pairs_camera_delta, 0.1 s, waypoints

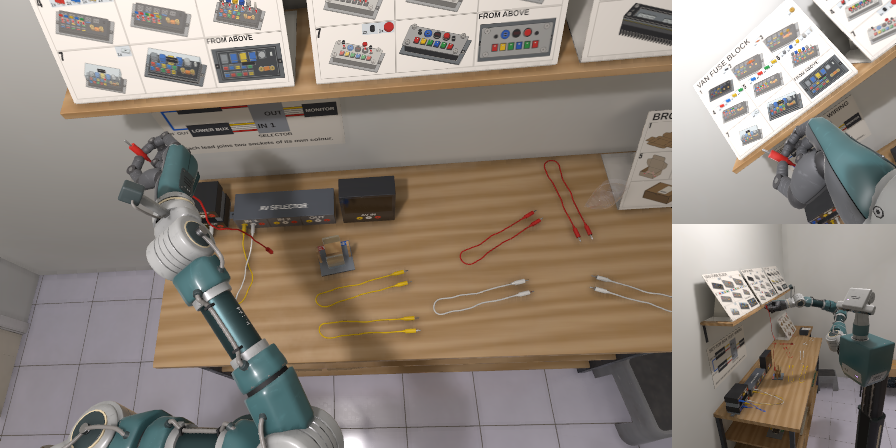R -325 -117 763, -80 -31 51, 51 -81 31, 0, tips 18 35 106, 19 56 108, 6 45 63, -10 43 56, -22 42 51. Base. Camera 1276, -10 -41 -91

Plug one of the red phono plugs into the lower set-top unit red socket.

position x=-2 y=+2 z=-2 rotation rx=-0.4 ry=+0.8 rz=-0.4 grip=+1 thumb thumb_x=+1 thumb_y=+6 thumb_z=-3 index index_x=+0 index_y=-6 index_z=-4 middle middle_x=+0 middle_y=+0 middle_z=+0 ring ring_x=+0 ring_y=+0 ring_z=+0 little little_x=+1 little_y=-1 little_z=+0
